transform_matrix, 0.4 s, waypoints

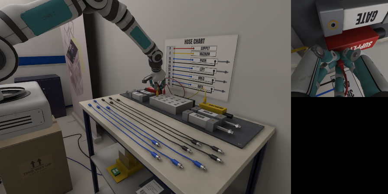R 807 170 76, 42 30 -86, 73 45 52, 8, tips 0 -12 142, 10 -3 145, 8 9 143, -8 10 144, -12 -2 146. Base. Camera 130 -552 324, 59 75 -30, 79 -62 -1
matrix: -0.545 0.727 0.417 0.807 0.838 0.453 0.305 0.170 0.032 0.516 -0.856 0.076; gripper: 0.008; thumb: 0.000 -0.012 0.142; index: 0.010 -0.003 0.145; middle: 0.008 0.009 0.143; ring: -0.008 0.010 0.144; little: -0.012 -0.002 0.146
base: 0.000 0.000 0.000

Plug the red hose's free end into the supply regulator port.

matrix: -0.545 0.729 0.415 0.808 0.838 0.454 0.304 0.171 0.034 0.513 -0.858 0.072; gripper: 0.006; thumb: 0.000 0.002 0.132; index: -0.021 0.007 0.119; middle: -0.009 -0.012 0.123; ring: 0.009 -0.011 0.123; little: 0.020 0.007 0.120
